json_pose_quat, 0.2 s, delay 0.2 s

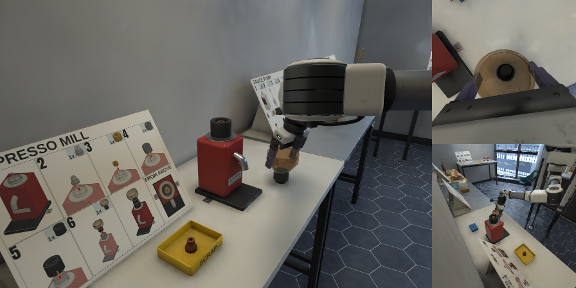R 697 -247 77, 27 -14 -95, -48 -88 0, 100. Camera 524 583 471, 41 -83 -38, -90 -44 -1
{"arm": {"position": [0.697, -0.247, 0.077], "rotation": [0.036, 0.957, -0.245, 0.149], "gripper": 0.100}}

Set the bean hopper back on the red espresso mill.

{"arm": {"position": [0.697, -0.247, 0.083], "gripper": 0.094}}
